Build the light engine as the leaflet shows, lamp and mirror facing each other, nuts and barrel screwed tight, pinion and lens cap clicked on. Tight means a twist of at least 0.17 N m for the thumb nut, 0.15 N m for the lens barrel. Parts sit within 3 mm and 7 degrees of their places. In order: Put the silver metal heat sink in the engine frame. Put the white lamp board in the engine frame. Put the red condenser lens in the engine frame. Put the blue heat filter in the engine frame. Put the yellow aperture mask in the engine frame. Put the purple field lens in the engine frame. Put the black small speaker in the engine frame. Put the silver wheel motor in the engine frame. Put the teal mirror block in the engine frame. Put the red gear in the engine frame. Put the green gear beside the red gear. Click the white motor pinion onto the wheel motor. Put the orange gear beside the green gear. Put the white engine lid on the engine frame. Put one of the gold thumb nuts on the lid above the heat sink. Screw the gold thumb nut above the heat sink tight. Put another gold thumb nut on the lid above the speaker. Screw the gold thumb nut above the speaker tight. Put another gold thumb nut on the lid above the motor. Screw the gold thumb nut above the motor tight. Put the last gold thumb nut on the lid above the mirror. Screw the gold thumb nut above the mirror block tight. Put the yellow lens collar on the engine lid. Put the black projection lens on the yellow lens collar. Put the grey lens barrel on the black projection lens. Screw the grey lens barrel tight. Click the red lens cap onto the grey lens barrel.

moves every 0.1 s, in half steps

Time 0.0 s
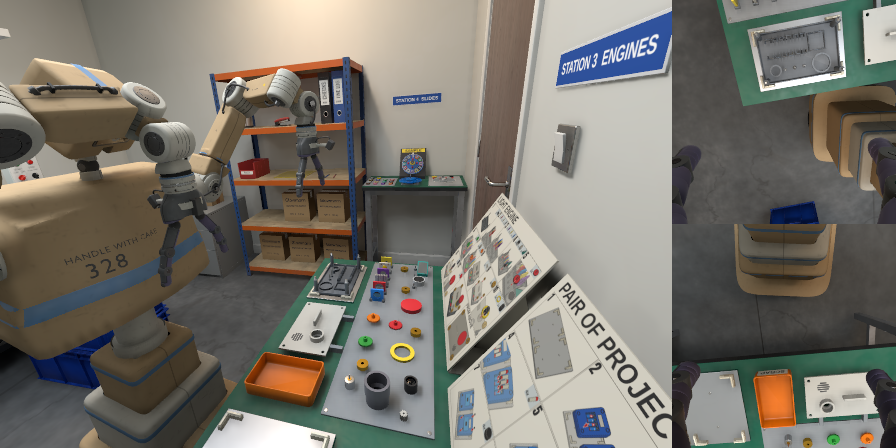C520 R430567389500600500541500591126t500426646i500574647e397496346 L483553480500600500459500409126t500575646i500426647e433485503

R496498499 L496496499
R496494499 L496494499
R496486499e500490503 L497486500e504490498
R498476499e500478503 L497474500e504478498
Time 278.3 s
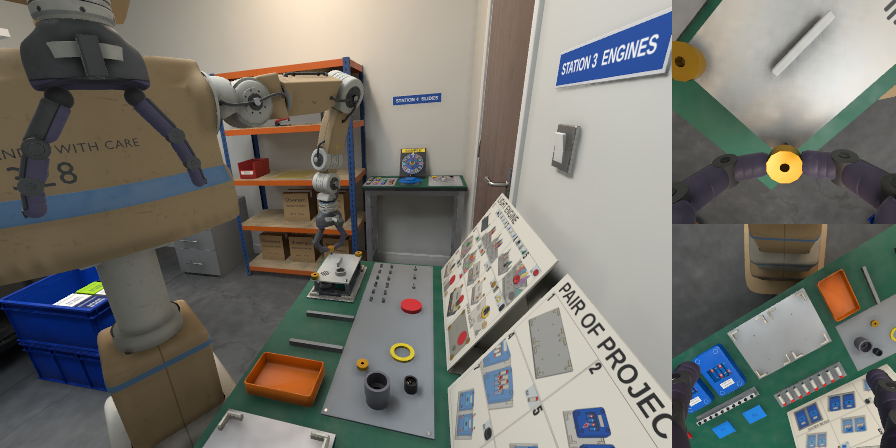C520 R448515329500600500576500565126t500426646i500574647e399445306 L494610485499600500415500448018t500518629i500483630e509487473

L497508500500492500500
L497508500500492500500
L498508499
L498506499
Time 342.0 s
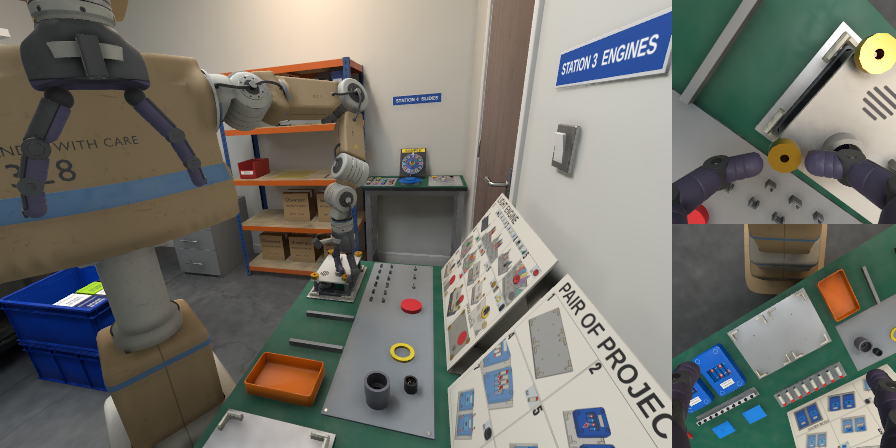C520 R448515329500600500576500565126t500426646i500574647e399444306 L505610439501600501449500586028t500523630i500478630e512494471

L500498500500392500500
L500498500500388500500
L497498500500388500500e495502503
L496496502498390499500
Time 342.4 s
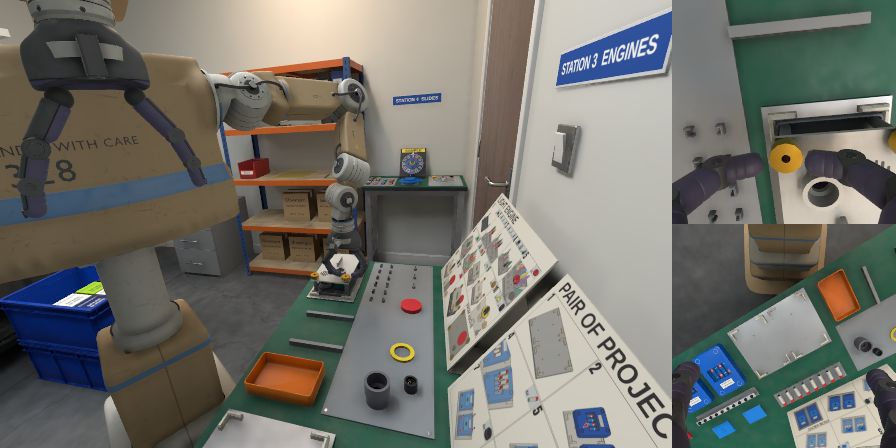C520 R448516329500600500576500565126t500426646i500574647e399444306 L505610439500600501403499524028t500523630i500478630e511494471

L497496500500396497500
L497496503500434500500
L497498500500476500500
hold
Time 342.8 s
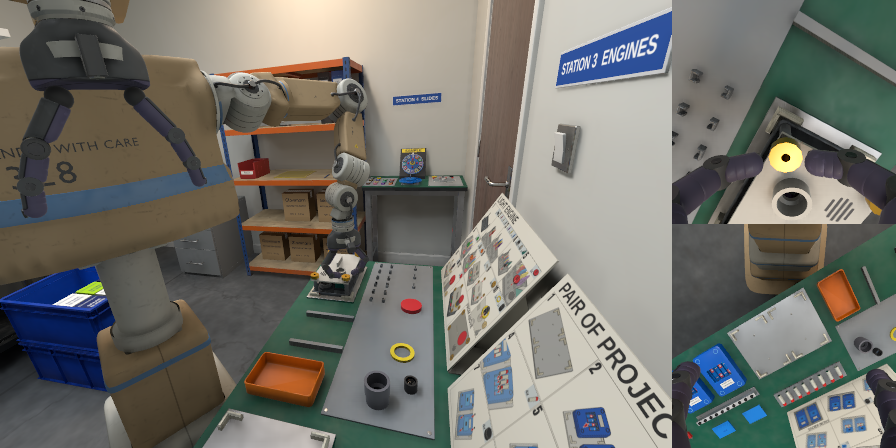C520 R448515329500600500576500565126t500426646i500574647e399444306 L505610439500600501403500475028t500523630i500478630e511494471

hold
Lt500494500i500505500
L499496502500502500500
L499496502500504500500t500495500i500505500
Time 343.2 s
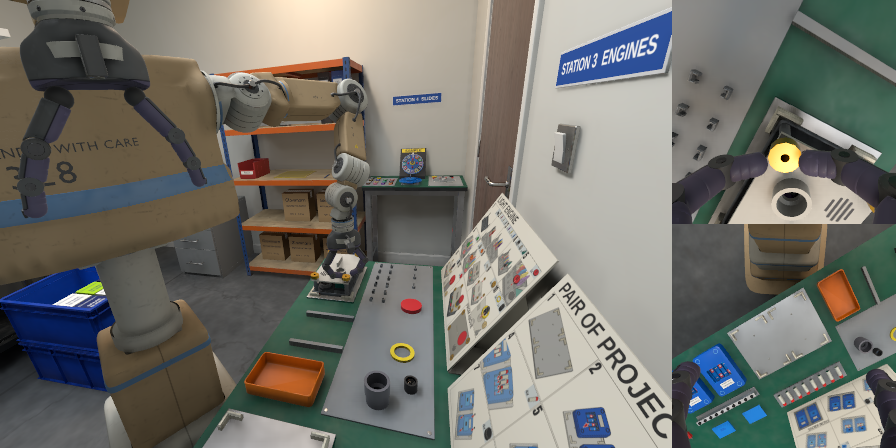C520 R448515329500600500576500565126t500426646i500574647e399444306 L505610439500600501403500476020t500518630i500482630e511494471

L497496500500510500500t500501500i500505500
L497498500500542500500t500503500i500505500
L497498500500580500500t500502500i500501500
L497498497500600500500t500497498i500504497
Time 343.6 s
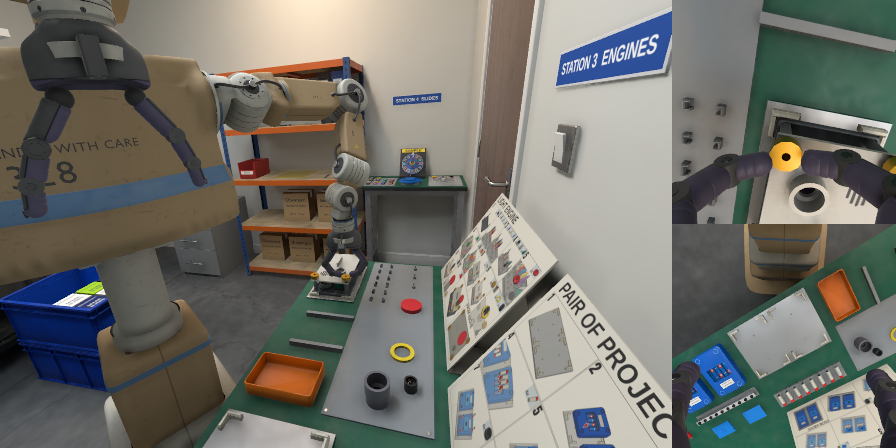C520 R448516329500600500576500565126t500426646i500574647e399444306 L505610440500600501401500515019t500520630i500484631e511494471

L497496497500606500500t500493497i500509495
L496496499500608500500t500492496i500512493
L496498499500608500500i500511494
L496498499500608500500t500492496i500512494
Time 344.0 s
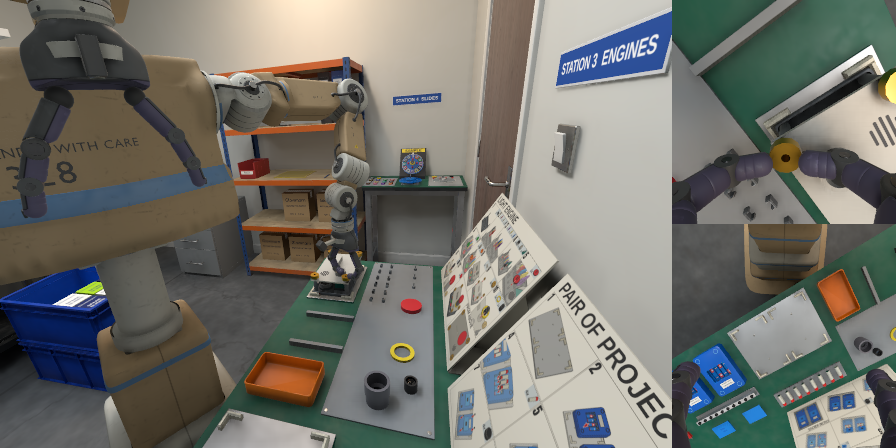C520 R448515329500600500576500565126t500426646i500574647e399444306 L505610439500600500440500580017t500518630i500485630e511494471

L497498500500608500500
L497498500500606500500
L496498502500606500500
L496498502500606500500
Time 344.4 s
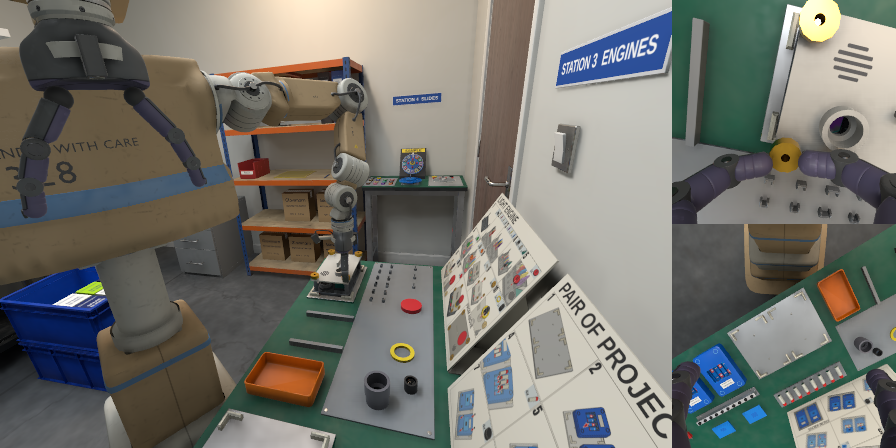C520 R448516329500600500576500565126t500426646i500574647e399444306 L505610439500600500513500599017t500518630i500484630e511494471

L496498502501610498500
L496498502501610498500
L496498502500608500500
L496498502502608501500
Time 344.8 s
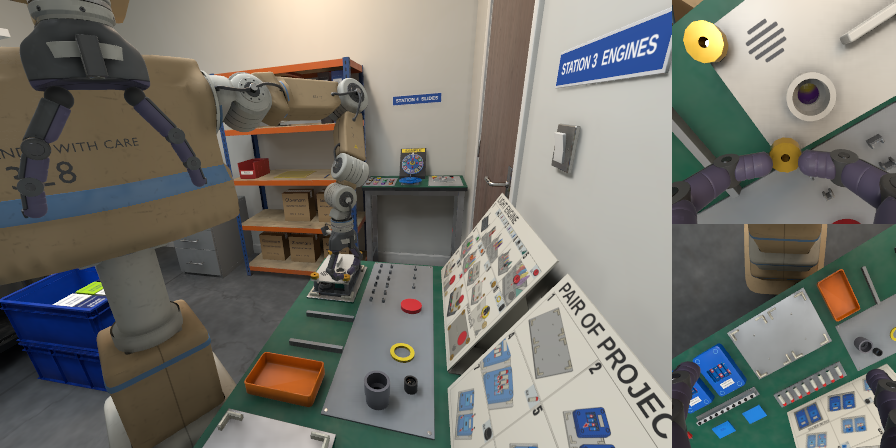C520 R448515329500600500576500565126t500426646i500574647e399444306 L504610439500600500579500561017t500518630i500484630e511494471

L496498502500608500500
L496498502500610500500
L497498503500608500500
L497498503500608500500
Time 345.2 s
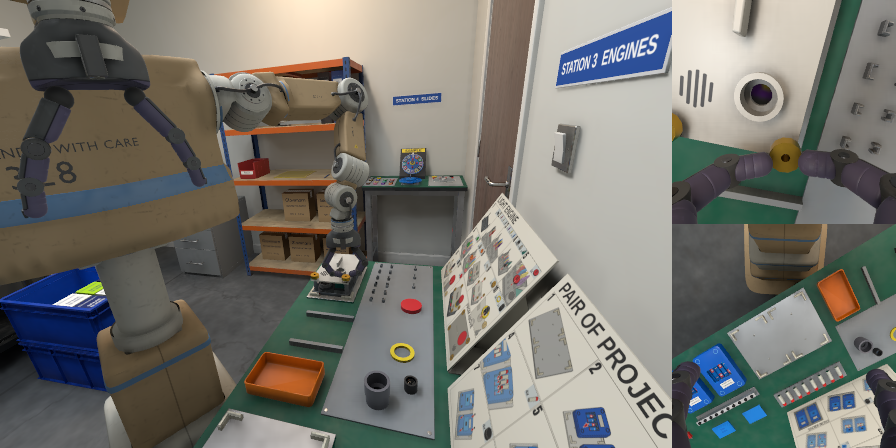C520 R448516329500600500576500565126t500426646i500574647e399444306 L504610439499600500599501487017t500518630i500484630e512494471

L499496502500608500500
L499496502501608498500
L499498502501608498500
L499498502500608500500
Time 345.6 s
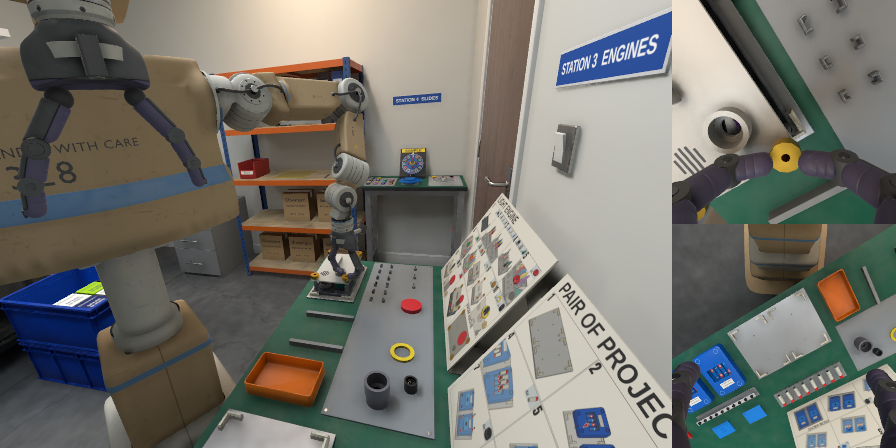C520 R448515329500600500576500565126t500426646i500574647e399444306 L504610440500600501561501421017t500518630i500485631e512494470

L499498502500608500500
L497498500500608500500
L497496500500610500500
L497496500500608500500
